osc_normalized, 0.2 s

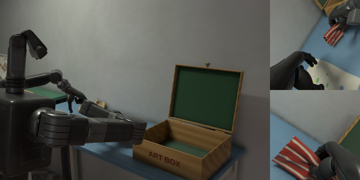R 580 1 68, 37 -8 -93, 90 -21 38, 13, tips 16 34 124, 21 62 125, 4 62 125, -12 70 121, -28 60 109. L 538 257 122, 0 0 -100, -82 57 0, 60, tips 15 -9 125, 24 -84 125, 6 -84 126, -10 -40 66, -21 -39 59. Base. Camera -420 -942 615, 75 62 -25, 63 -77 -1

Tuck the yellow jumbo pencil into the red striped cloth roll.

[0.000, 0.000, 0.000, 0.000, 0.000, 0.000, 1.00, 0.000, 0.000, 0.000, 0.000, 0.000, 0.000, 0.000, 0.000, 0.000, 0.000, 0.000, 0.000, 0.000, 0.000, 0.000, 0.000, 0.000, 0.000, 0.000, 0.000, 0.000, -0.24, 0.000, 0.000, 0.000, 0.000, 0.000, 0.000, 0.000, 0.000, 0.000, 0.000, 0.000, 0.000, 0.000, 0.000, 0.000, 0.000, 0.000, 0.000]
